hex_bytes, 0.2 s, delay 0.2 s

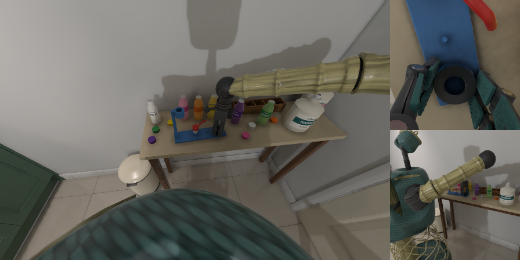R 122 502 455, -1 100 -1, 33 1 94, 51. Base. Camera 535, 0 75 66, 100 0 0

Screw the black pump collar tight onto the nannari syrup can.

80180279C800800800A52800800800
